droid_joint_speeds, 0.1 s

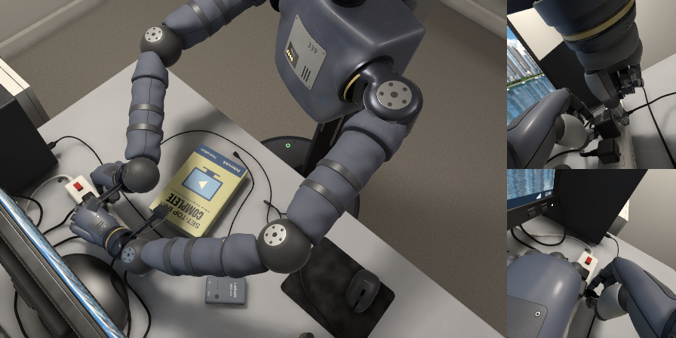R joints 74 -4 -90 59 42 -101 136, 625 11 60, 19 8 -98, 35 -94 -1, 0, tips 9 39 122, 15 61 125, 7 45 63, -10 43 56, -22 42 51. L joints 79 27 -112 61 18 27 70, 671 34 66, 19 -53 -83, -44 71 -55, 0, tips 13 -38 124, 16 -57 125, 6 -43 74, -10 -40 66, -21 -39 59. Torso joints 621. Base. Camera 566 522 1028, -27 -40 -88, -89 45 7

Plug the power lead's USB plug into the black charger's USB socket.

[0.00, 0.04, 0.03, 0.03, 0.01, 0.05, 0.00, 1.00, 0.000, 0.000, 0.000, 0.000, 0.000, 0.000, 0.000, 0.000, 0.000, 0.000, 0.000, 0.000, 0.000, 0.000, 0.000, 0.00, 0.00, 0.00, 0.00, 0.00, -0.01, 0.00, 1.00, 0.000, 0.000, 0.000, 0.000, 0.000, 0.000, 0.000, 0.000, 0.000, 0.000, 0.000, 0.000, 0.000, 0.000, 0.000, 0.000, 0.000, 0.000, 0.00]
